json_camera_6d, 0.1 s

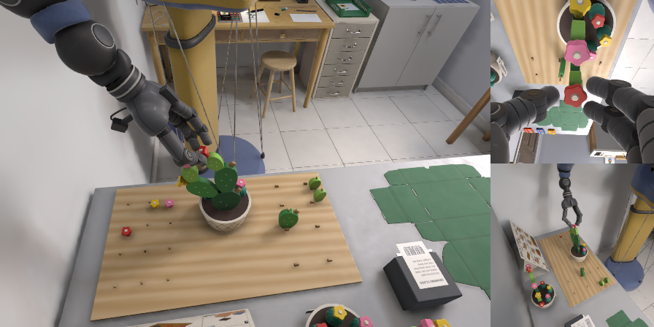R -99 -30 577, 50 52 69, -13 -75 65, 28, tips 0 -26 176, 15 25 178, -15 24 178. Base. Camera 740, 4 -66 -75
{"arm": {"position": [-0.099, -0.030, 0.577], "rotation": [-0.859, 0.412, 0.303, -0.128, -0.747, 0.652], "gripper": 0.028, "thumb": [0.000, -0.026, 0.176], "index": [0.015, 0.025, 0.178], "middle": [-0.015, 0.024, 0.178]}, "base": [0.000, 0.000, 0.000]}

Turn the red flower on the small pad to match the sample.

{"arm": {"position": [-0.098, -0.030, 0.577], "rotation": [-0.859, 0.413, 0.304, -0.128, -0.747, 0.652], "gripper": 0.026, "thumb": [0.000, -0.024, 0.176], "index": [0.015, 0.023, 0.178], "middle": [-0.015, 0.022, 0.178]}, "base": [0.000, 0.000, 0.000]}
